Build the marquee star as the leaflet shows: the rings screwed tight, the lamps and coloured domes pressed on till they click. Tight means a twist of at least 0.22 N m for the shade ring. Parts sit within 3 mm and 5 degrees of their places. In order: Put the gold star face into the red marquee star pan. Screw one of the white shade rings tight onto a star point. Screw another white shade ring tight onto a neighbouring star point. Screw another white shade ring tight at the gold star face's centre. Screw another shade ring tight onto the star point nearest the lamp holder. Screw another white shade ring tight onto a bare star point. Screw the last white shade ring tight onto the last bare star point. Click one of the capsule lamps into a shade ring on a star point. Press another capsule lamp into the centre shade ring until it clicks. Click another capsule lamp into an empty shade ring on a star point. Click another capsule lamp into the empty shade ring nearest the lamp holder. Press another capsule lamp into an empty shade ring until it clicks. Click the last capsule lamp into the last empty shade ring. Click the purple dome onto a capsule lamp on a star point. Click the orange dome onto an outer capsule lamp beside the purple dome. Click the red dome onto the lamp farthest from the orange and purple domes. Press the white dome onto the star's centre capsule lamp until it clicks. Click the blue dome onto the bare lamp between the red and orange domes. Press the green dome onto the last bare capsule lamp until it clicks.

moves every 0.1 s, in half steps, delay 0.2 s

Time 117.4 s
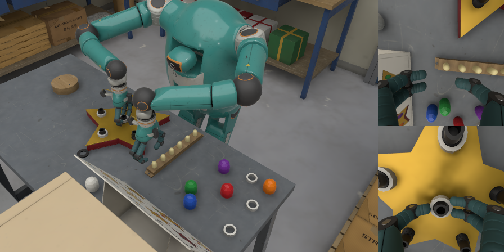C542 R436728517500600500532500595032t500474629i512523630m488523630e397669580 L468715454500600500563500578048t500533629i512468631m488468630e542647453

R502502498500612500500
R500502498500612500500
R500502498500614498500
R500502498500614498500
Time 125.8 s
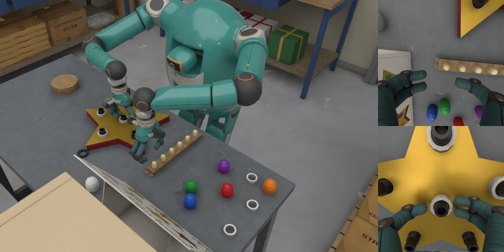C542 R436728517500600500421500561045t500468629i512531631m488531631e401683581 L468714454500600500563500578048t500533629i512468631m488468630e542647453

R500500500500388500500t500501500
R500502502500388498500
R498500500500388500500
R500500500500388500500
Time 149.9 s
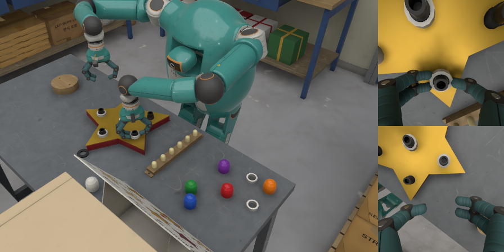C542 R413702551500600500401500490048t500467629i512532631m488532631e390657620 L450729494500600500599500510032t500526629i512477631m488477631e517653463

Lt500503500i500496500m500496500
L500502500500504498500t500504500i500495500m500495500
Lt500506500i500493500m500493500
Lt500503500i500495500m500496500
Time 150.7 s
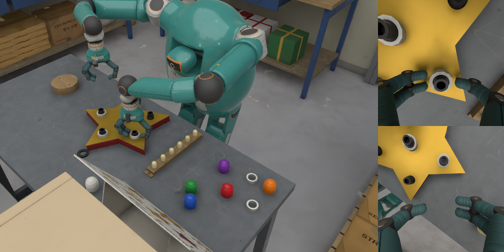C542 R413702550500600500401499490048t500467629i512532631m488532631e390657620 L450729494500600500597500476046t500532629i512469631m488470631e516653464

L502500500498388500500
L500500500498386500500e500492500
L500500498500386500500
L500498500500388500500
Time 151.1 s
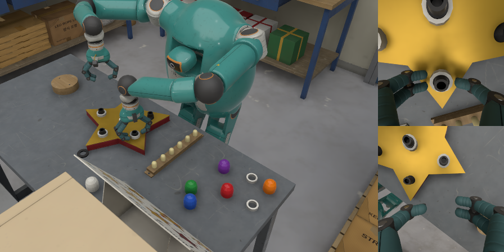C542 R413702550500600500401499490048t500467629i512532631m488532631e390657620 L450729494500600500586500551045t500532629i512469631m488470631e516653464

L500498500498388500500
L500498500498388500500
L500500500498388500500
L500500500500386500500
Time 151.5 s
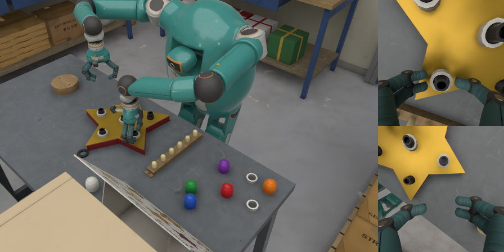C542 R413702550500600500401499490048t500467629i512532631m488532631e390657620 L450729494500600500520500598045t500532629i512469631m488470631e516652464

L500500500500386500500
L500500500498388500500
L500500500498388500500e498490502
L500500500498388500500
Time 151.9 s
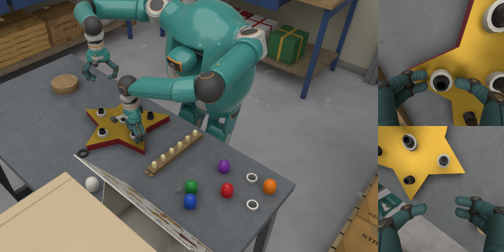C542 R413702550500600500401499490048t500467629i512532631m488532631e390657620 L450729494500600501440499580045t500532629i512469631m488470631e516652463

L500498500498388500500
L502500500500388500500
L500500500500388500500t500495500i500504500m500503500
L500500500500386500500t500493500i500505500m500505500
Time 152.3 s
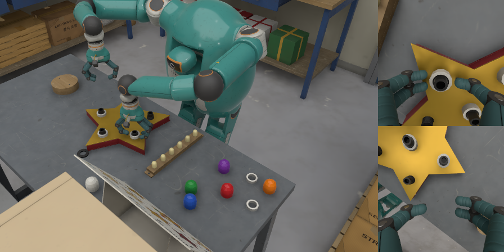C542 R413702551500600500401499490048t500467629i512532631m488532631e390657620 L450729494500600500401500511045t500532629i512469631m488470631e516651464

L500500502498386500500i500505500
L500500500498388500500t500496500i500505500m500505500
L502500500500388500500t500502500i500505500m500505500
L502500500500388500500i500505500m500505500e498492502
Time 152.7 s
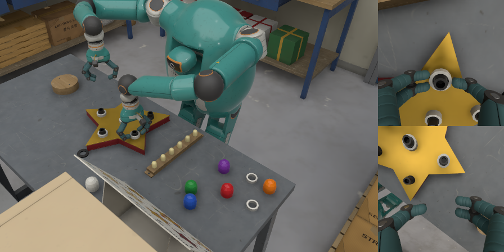C542 R413702550500600500401500490048t500467629i512532631m488532631e390657620 L450729494500600500426500433036t500527630i512474631m488474631e516651464

L500500500500396500500t500501499i500501499m500501499
L498500500500470500500t500495498i500502499m500502499
L498500498500556500500t500490496i500504497m500505497
L500500498500602500500i500505498
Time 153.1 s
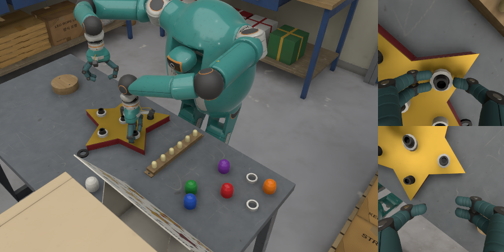C542 R413702551499600500401499490048t500467629i512532631m488532631e390657620 L450729494500600500490500400034t500528629i512477631m488477631e516649464

L500500500500612500500t500492497i500508497m500507497
L500500500500614500500t500491497i500509497m500508497
L500500500502614500500
L500500500502614500500m500509497
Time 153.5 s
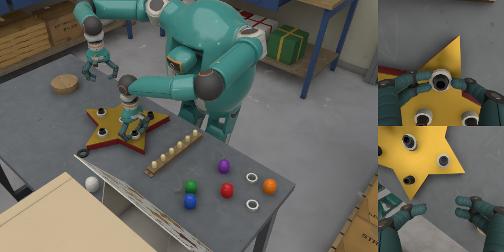C542 R413702551500600500401500490048t500467629i512532631m488532631e390657620 L450729494500600500427500432032t500525629i512476630m488477630e516650464

L500500500500612500500
L500500498500612500500e498496500
L500500498502614500500
L500500498502614500500
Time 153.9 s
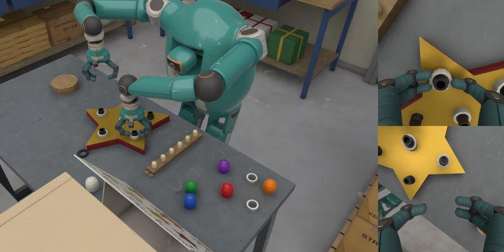C542 R413702551500600500401499490048t500467629i512532631m488532631e390657620 L450729494500600500400500509031t500525629i512477631m488477631e516652464

L500500498500612500500
L500500498500612500500
L500500498500614500500
L500500498500612500500
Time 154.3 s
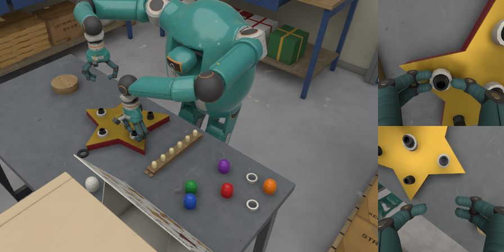C542 R413702551500600500401499490048t500467629i512532631m488532631e390657620 L450729494500600500440500580031t500525629i512477631m488477631e516652463

L498500498502612500500
L498500498502614500500e500496502
L498500500500614500500
L500500500500612500500
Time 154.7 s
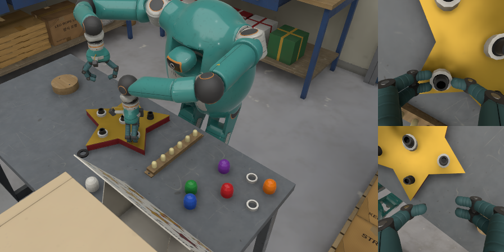C542 R413702551500600500401499490048t500467629i512532631m488532631e390657620 L450729494500600501519499598031t500526629i512477631m488477631e516653463

L500500500502612500500
L500500500502614500500
L500500500500614500500t500492497i500507497m500507497
L500500500500612500500t500497499i500503499m500503499
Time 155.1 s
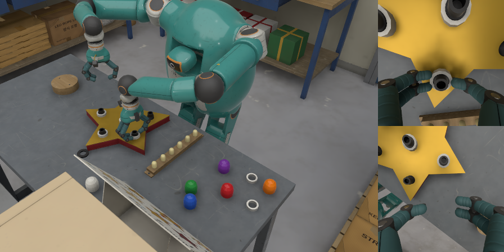C542 R413702550500600500401500490048t500467629i512532631m488532631e390657620 L450729494500600501585500552031t500526629i512477631m488477631e516652463

L500500500502608500500t500501500i500499500m500499500
L500500500502572500500t500502500i500498500m500498500
L500502500500528500500t500503500i500496500m500496500
Lt500504501i500496500m500495500
